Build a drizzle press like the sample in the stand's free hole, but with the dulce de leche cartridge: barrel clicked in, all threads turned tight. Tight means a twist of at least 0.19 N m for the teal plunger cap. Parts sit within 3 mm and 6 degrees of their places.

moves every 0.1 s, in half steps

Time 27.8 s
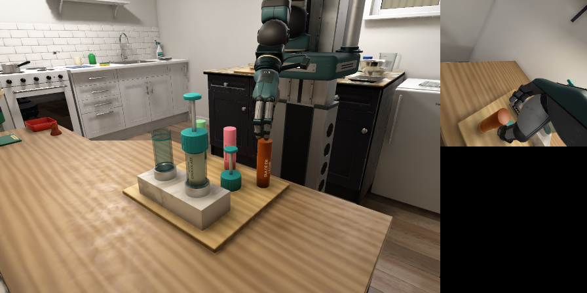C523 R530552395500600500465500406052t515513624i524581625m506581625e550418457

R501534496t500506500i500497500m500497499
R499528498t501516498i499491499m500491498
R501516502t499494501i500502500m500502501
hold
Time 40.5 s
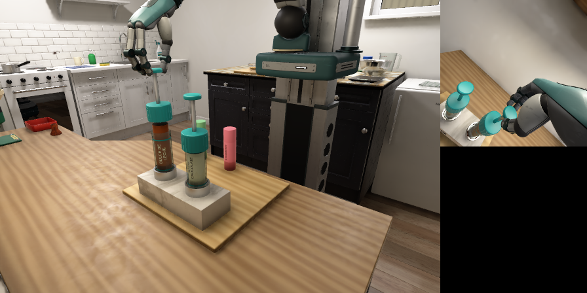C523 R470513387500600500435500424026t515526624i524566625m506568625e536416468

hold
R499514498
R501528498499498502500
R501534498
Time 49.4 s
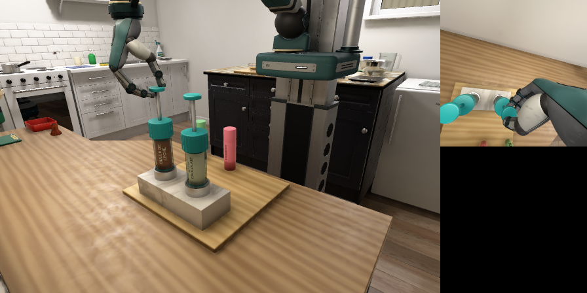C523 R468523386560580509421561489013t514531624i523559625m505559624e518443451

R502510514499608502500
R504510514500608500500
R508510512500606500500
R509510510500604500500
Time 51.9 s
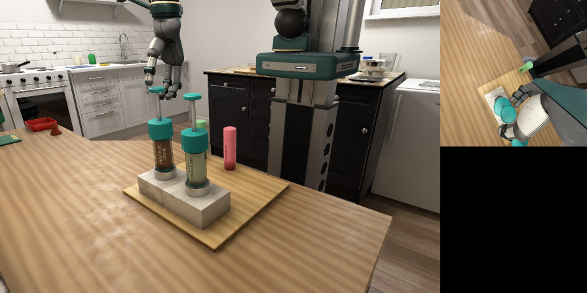C523 R470523388478580444530560574049t515515624i524579625m506579625e528428457

R486500504500404500500t500501500
R485500500500394500500
R489502497500390500500
R488500495500392500500
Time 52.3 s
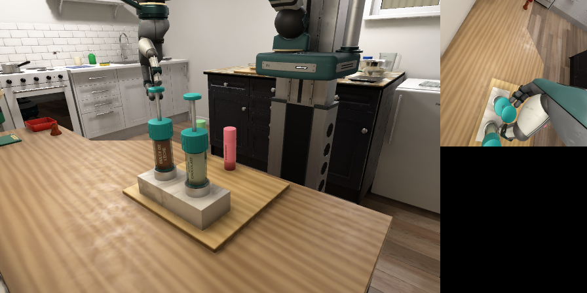C523 R469523388529580447462560570047t515516624i524578625m506578625e525430458

R490500492500390500500
R491500490498390501500
R495500489500392500500
R497500488500390500500
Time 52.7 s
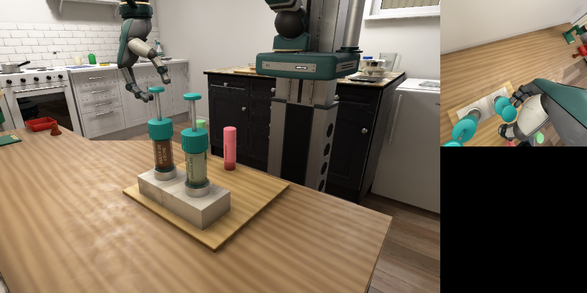C523 R469523387559580486423560519047t515516624i524578625m506578625e520437455

R499500488498390501500
R501500487498390501500
R505500488500390500500
R507500488500392500500
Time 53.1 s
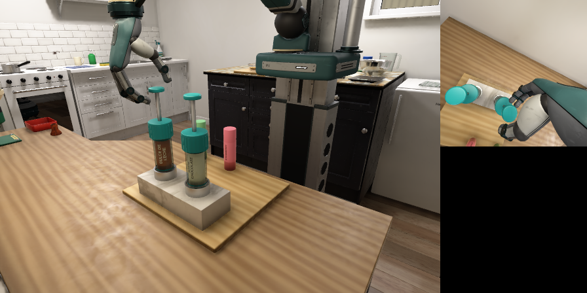C523 R469523386550580534434560455047t515516624i524578625m506578625e518445450

R508500490500390500500
R511500493500390500500
R511500495500392500500
R512500499500392500500
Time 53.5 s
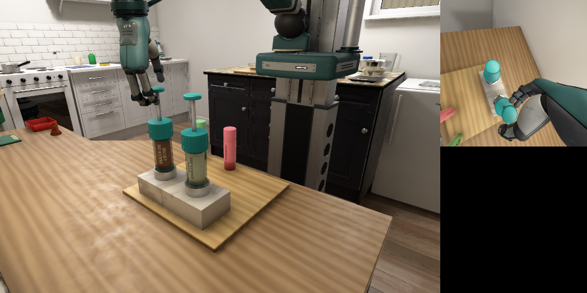C523 R469523386508580560489560421047t515516624i524578625m506578625e519448446

R513500501500390500500
R513500503500390500500
R512500505500392500500
R510500508500392500500
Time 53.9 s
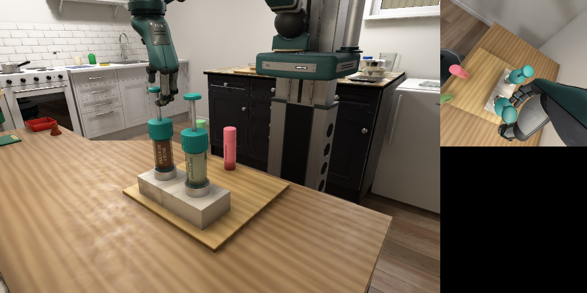C523 R470524386466580549545560434047t515516624i524578625m506578625e524443446

R507498511500390500500
R505498511502394499500
R505500509502406499500
R502502508500424500500
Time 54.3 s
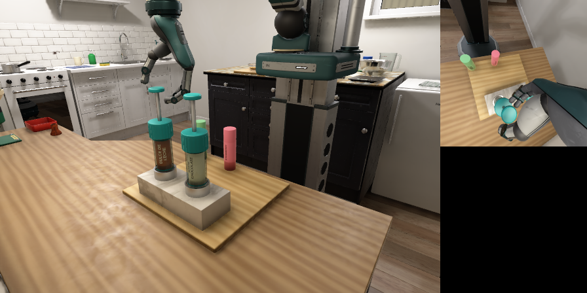C523 R471523386441580511579560485047t515516624i524578625m506578625e528436449

R499500504500458500500
hold
R500500500
R500502500500500500500
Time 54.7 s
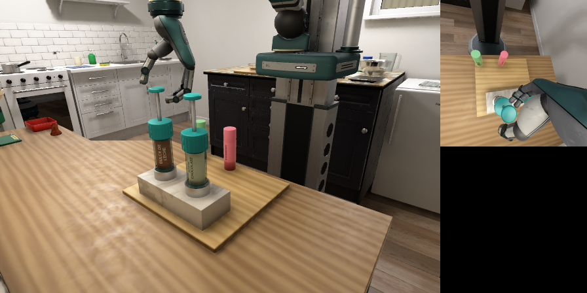C523 R471524386440580499580560500047t515516624i524578625m506578625e528434450

hold
hold
R501498502t500505500i500495500m500495500
hold
Rm500495500
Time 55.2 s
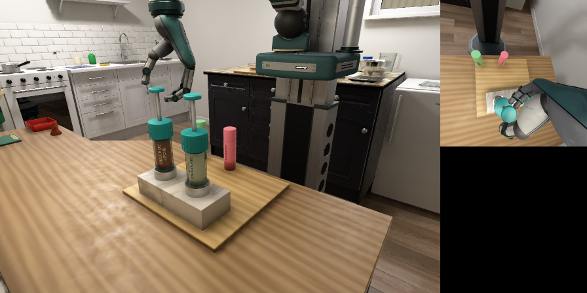C523 R471523387440580499580560500039t515520624i524574625m506574625e528434451

Rt500503500i500496500m500495500
Rt500503500i500496500m500495500
Rt500503500i500496500m500495500
Rt500503500i500496500m500495500
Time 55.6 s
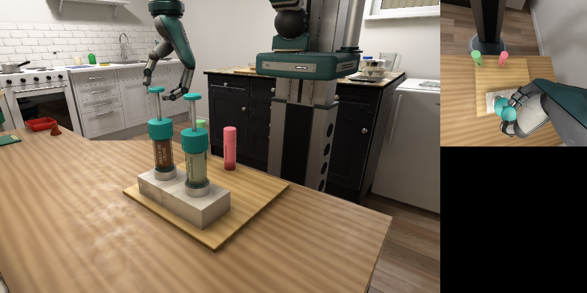C523 R471523387440580499580560500031t516523624i524570625m506568625e528434451

Rt500504500i500496500m500495500
Ri500496500m500495500
Rt500498500i500496500m500495500
Ri500496500m500495500
Ri500496500m500495500
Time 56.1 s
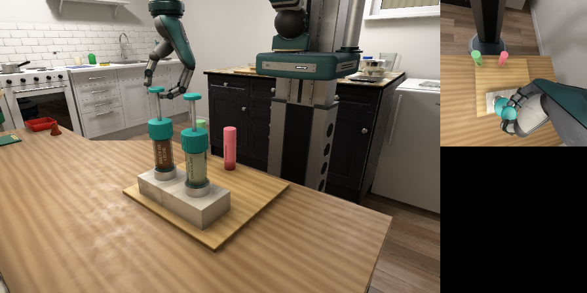C523 R471523387440580499580560500025t516523624i524564625m506562625e528434451

Ri500495500m500500499
Ri500495500m500501499
Ri500495500m500502500
Rt500506499i499498499m500496499
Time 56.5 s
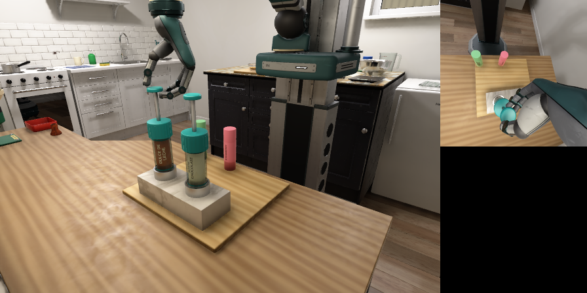C523 R471523387440580500580560500024t515522624i524560626m506562625e528434451

Rt501522494i498492496m499489496
Rt504539485i497484492m499481491
Rt506544477i496478489m498478487
Rt505540478
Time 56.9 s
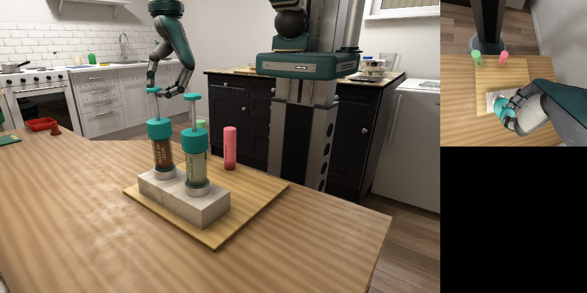C523 R471523386439580499580561500011t515532622i524558624m508558624e528434451

Rt506541477i495475488m497475486
Rt507539478
R502502499503500497500t508537480m497474484
R500502500
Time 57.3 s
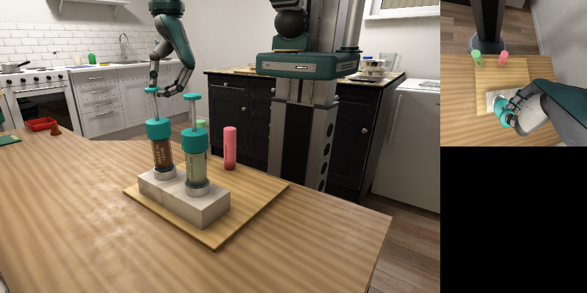C523 R471523386439579499579561500005t514536621i523557625m506557626e529434451

hold
hold
Rt508534482m499476484
Rt504517493i499488495m499487493
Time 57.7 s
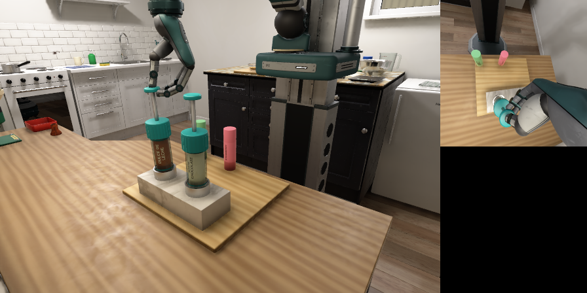C523 R470523386439580499580561500005t514537621i522557625m506557626e528434451

Rt500499500i500501500m500501500
Rt500498500i500503500m501502500
Rt500496500i500505500m501504500
R500502500t500488501i500512500m500514499
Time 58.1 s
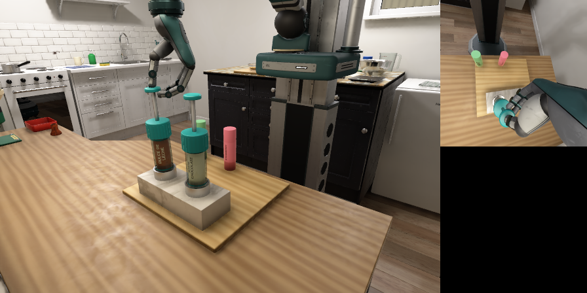C523 R471523387440580500580560500010t514535621i523559625m506559626e528434451

Rt501481503i500515500m500518499
Rt502480503i500512500m500513499
Rt501492502m501505500
Rt500500501
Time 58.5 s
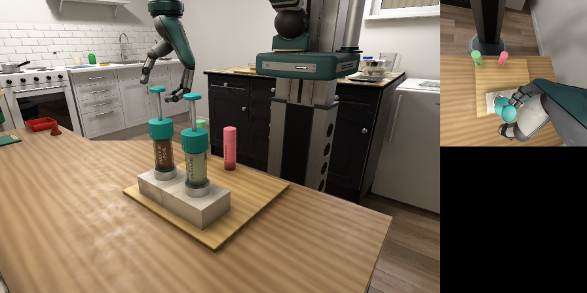C523 R471523387440580500580560501043t515516624i523574625m506575625e528434450

Rt500504500
R500498500t500503500m500499500
R500496500
hold
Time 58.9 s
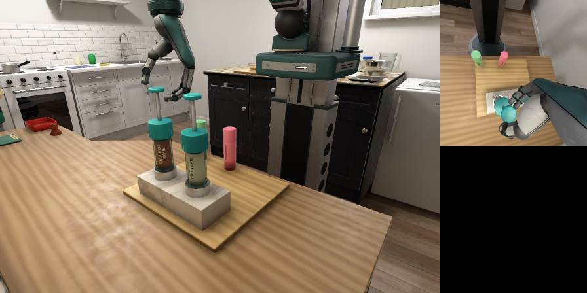C523 R471523387440580500580560501041t515519624i523575625m506575625e528434450

Ri501500500
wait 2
Rt500505500i500496500m500495500
hold
Ri500496500m500495500
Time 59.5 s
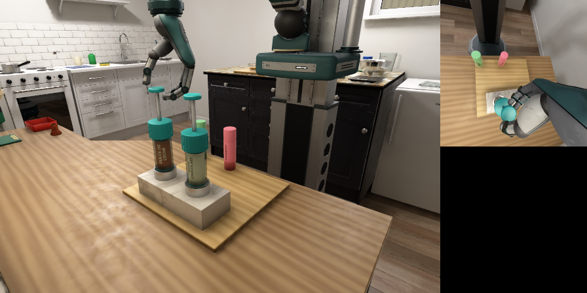C523 R471523387440580500580560501033t515523624i524571625m506570625e528434451

Rt500504500i500496500m500495500
Rt500504500i500496500m500495500
Ri500496500m500495500
Rt500504500i500496500m500495500
Rt500504500i500496500m500495500
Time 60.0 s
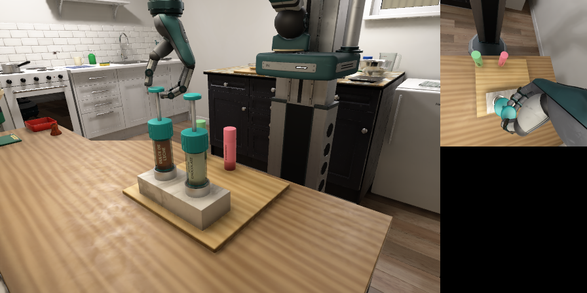C523 R471523387440580500580560501024t515527624i524567625m506565626e528434451

Rt500504500i500496500m500500499
Rt500504500i500496500m500501499
Rt500504500i500496500
Rt500501500i499500500m500499500
Rt502520493i498491497m499489497
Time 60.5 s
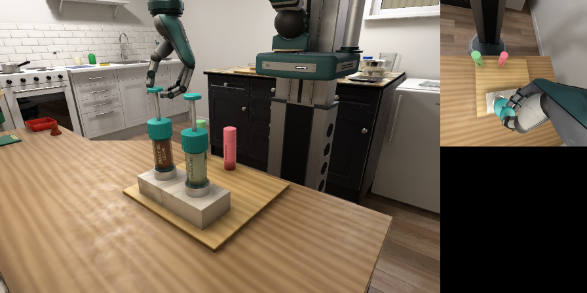C523 R471523387440580500580560501017t515531625i524563626m506564625e528434451

Rt504537481i497482492m499481491
Rt506545473i496476489m499477488
Rt506541475m499478487
Ri497474488m499476486
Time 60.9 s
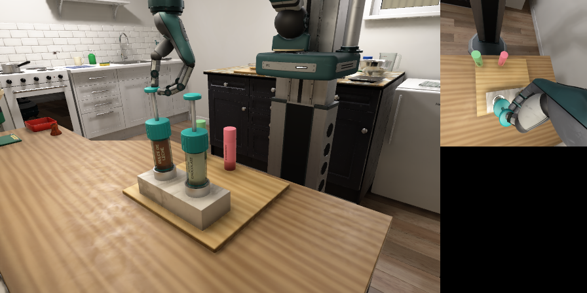C523 R471522387440580499580560500003t514541621i517561624m503559624e529434451

Rt507534479m501479488
Rt506528483i502484493m501483490
Ri498484492m499482489
hold
